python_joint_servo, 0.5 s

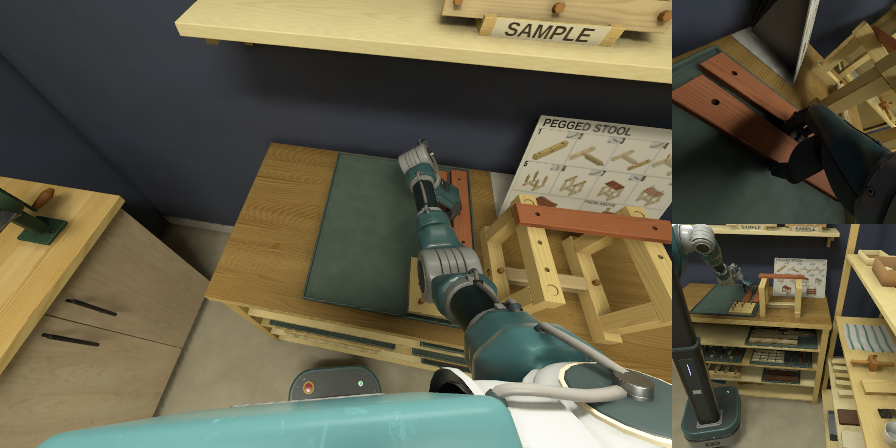R joints 36 9 -2 49 -30 -94 102, 575 -357 882, -3 -3 -100, -28 -96 4, 46, tips 16 17 124, 20 78 125, 4 78 125, -13 78 121, -27 75 109. Torso joints 878. Base. Head -4 59. Camera 122 -8 1584, 51 -4 -86, -7 -100 0
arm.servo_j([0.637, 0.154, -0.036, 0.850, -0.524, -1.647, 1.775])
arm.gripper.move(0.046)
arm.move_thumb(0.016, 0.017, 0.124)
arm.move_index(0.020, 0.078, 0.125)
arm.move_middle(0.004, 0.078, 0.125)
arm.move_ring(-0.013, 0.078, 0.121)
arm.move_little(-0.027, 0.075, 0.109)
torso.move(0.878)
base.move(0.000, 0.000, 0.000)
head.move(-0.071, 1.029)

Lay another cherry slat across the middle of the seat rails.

arm.servo_j([0.624, 0.161, -0.033, 0.958, -0.526, -1.726, 1.724])
arm.gripper.move(0.031)
arm.move_thumb(0.017, 0.049, 0.115)
arm.move_index(0.020, 0.060, 0.122)
arm.move_middle(0.004, 0.068, 0.123)
arm.move_ring(-0.013, 0.073, 0.121)
